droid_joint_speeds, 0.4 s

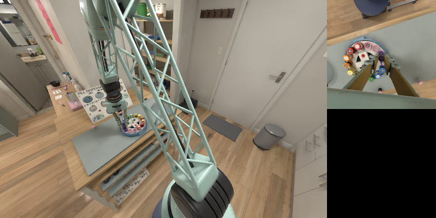R joints 3 32 121 0 26 -160, 666 -32 122, 1 0 -100, 39 92 0, 25. Torso joints 166. Base. Camera 41 150 746, 55 -54 -63, -70 -71 0

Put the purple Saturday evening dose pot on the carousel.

[0.01, 0.02, 0.02, 0.01, -0.04, -0.03, 0.89, 0.000, 0.000, 0.000, 0.000]
